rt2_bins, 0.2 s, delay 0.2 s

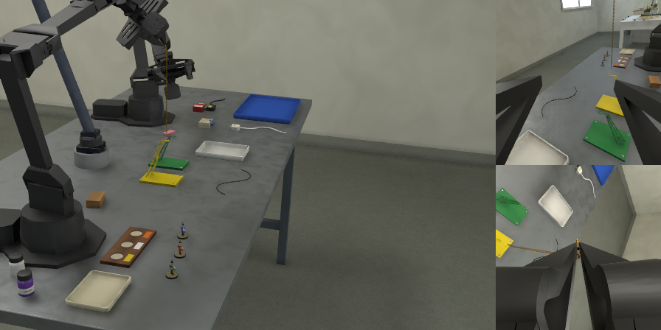R 229 -96 381, 44 61 -66, 57 38 73, 2. L 231 136 232, 40 -91 -13, -91 -37 -17, 66. Camera 498 -1540 631, -2 93 -37, 100 4 5

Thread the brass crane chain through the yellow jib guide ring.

0 129 127 127 129 128 128 248 128 128 128 128 128 128 0
